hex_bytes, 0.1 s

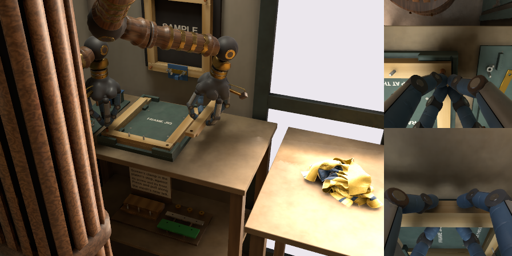R 40 801 1392, -24 97 11, -90 -18 -39, 50, tips 0 -35 178, 34 -1 177, -1 35 177, -34 1 177. L -328 815 1392, 0 100 0, -92 0 -38, 4, tips 0 12 181, 13 0 181, 1 -12 181, -12 -1 180. Base. Camera 895, -1 52 85, 100 1 0

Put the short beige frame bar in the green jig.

79982B756818811877D268008008008008008008008008008008008007027B87FD800800800DFF80082C7FD8248007FD8037DA8027DB8067F5800800800
